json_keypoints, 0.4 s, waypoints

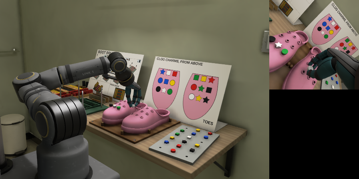R 481 156 110, 0 0 -100, 100 0 0, 10, tips 12 26 104, 21 49 106, 5 50 105. Base. Camera -238 -530 420, 71 67 -24, 69 -72 3
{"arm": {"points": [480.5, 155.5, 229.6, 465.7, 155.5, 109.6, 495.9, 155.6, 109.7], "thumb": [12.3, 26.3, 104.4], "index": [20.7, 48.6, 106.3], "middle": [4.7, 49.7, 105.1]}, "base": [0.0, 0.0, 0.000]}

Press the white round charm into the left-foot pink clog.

{"arm": {"points": [480.9, 155.7, 224.9, 470.9, 155.7, 104.9, 490.9, 155.8, 104.9], "thumb": [13.3, 33.8, 102.9], "index": [19.0, 41.8, 104.2], "middle": [5.7, 46.7, 104.1]}}
